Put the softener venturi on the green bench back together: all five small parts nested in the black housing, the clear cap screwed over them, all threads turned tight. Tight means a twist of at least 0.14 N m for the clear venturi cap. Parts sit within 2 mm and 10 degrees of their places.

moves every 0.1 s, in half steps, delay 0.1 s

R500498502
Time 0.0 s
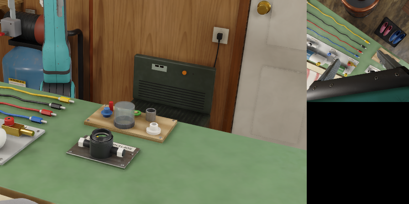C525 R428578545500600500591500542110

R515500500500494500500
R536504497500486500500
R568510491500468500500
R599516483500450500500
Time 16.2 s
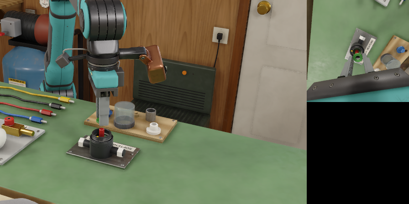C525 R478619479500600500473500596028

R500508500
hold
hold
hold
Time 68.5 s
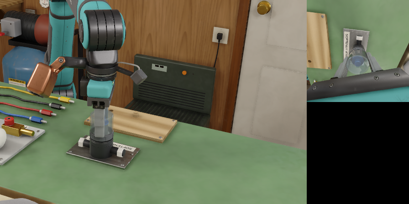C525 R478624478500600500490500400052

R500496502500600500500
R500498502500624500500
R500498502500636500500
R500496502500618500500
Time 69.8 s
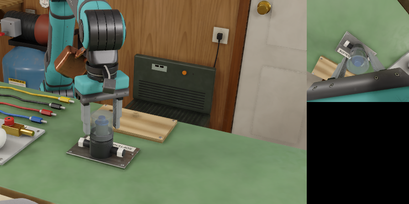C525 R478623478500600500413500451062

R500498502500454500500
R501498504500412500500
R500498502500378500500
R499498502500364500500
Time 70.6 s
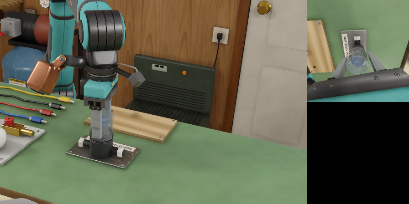C525 R478623478500600501492501400062

R501498504498360499500
R501498504500360498500
R500496502500360500500
R500496502500360500500
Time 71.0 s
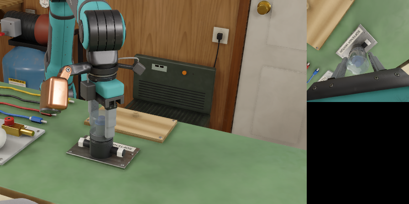C525 R478624478500600501573500432062

R499496502498360500500
R499498502498360499500
R499498502500360498500
R500498502500360498500
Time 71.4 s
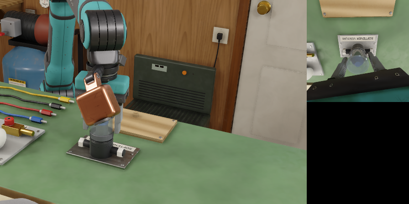C525 R478623478500600500600500505062

R500498502500360500500
R500496502500360500500
R500496502500360500500
R500498502500360500500
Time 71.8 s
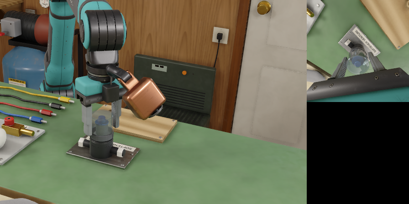C525 R478623478500600500566500575062

R500498502501368498500
R499496502502406500500
R498496500502448500500
hold
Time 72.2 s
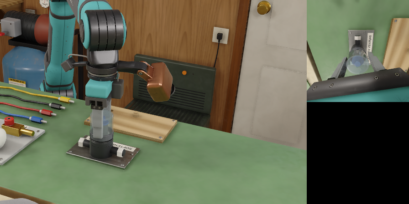C525 R478623478500600500508500600062

R500498502
hold
hold
R500498502500500500460
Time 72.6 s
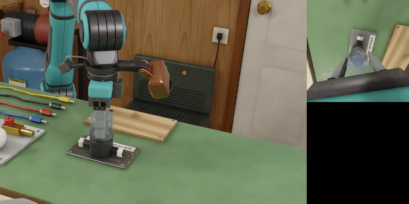C525 R478624478500600501499499600062

R499496502500500500460
R500496502498500500460
R500496502498500500490
R500496502500526500490
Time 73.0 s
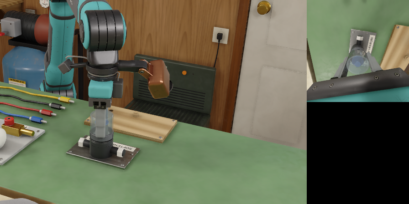C525 R478624478500600501499499600052

R500496502500570500490
R498498500498612500500
R498498500498634500500
R499498502498642500500
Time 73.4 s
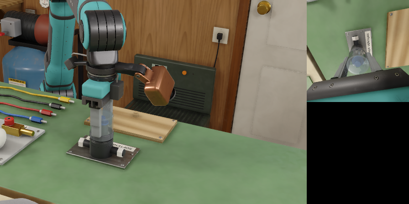C525 R478624478500600501538499592052

R500498502500644500500
R500498502500646500500
R500498502500646502500
R500498502500646502500
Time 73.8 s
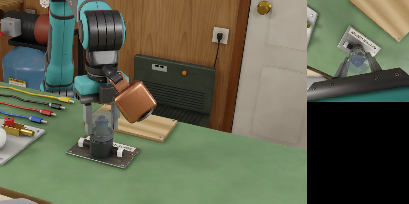C525 R478624478501600500594499535052

R499498502500646502500
R499498502500646502500
R500498502500644502500
R500498502500644502500
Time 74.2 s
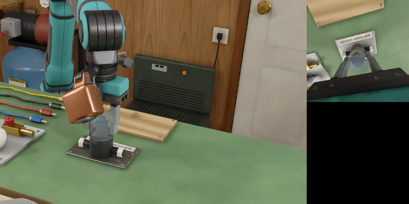C525 R478624478501600500583499445052

R500498502502646501500
R500498502502646501500
R500498502502646500500
R500498502502646500500
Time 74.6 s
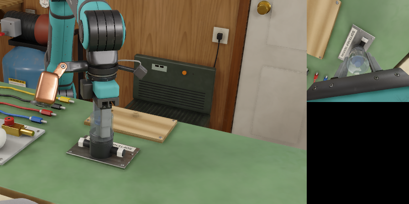C525 R478624478500600499516499401052

R500498502502646500500
R500498502502632500500
R500498502502608500500
R500498502502578500500
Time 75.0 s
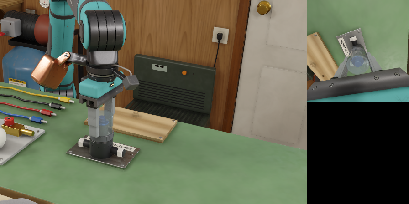C525 R478624478500600499443499418052

R500496502502550500500
R500496502502528500500
R500496502502514500500
hold
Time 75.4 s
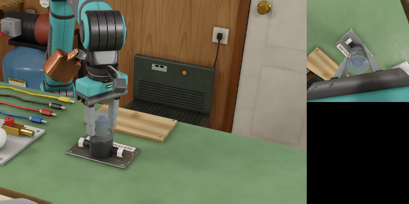C525 R478624478500600500426499432052

hold
hold
R500496502502500500519
hold
hold
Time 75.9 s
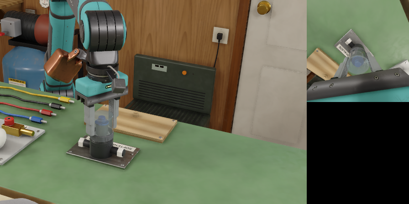C525 R478624478500600500426499433055

R500498502
R500494502
R500476502
R499452502
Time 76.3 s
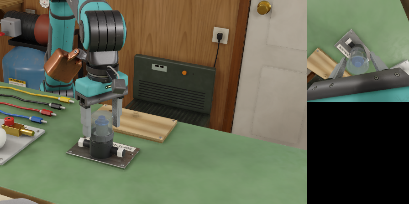C525 R478624478500600500426500433071

R499416504
R497392511
R490392534
R483410556
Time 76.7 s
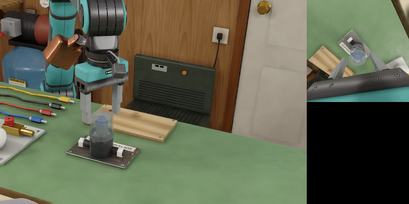C525 R478611479500600501426500433071

R481436563
R483460554
R490478534
hold
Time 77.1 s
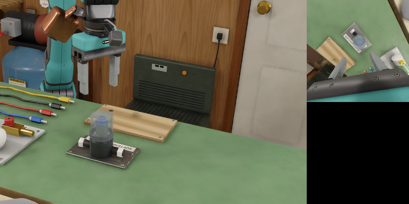C525 R475601487500600500426500433071

R498496507
hold
hold
hold
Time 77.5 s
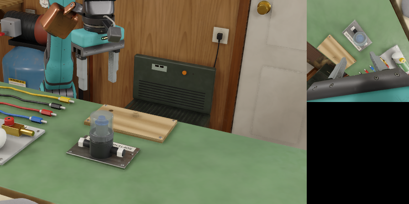C525 R475600489500600501426500433071

hold
hold
hold
hold
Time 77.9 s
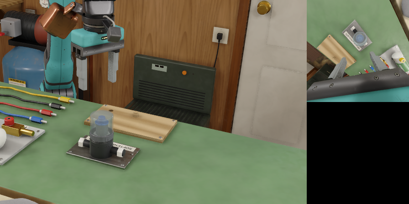C525 R475600489500600501426500433071

hold
hold
hold
hold
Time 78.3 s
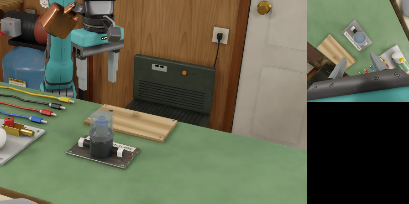C525 R475600489500600501426500433071

done
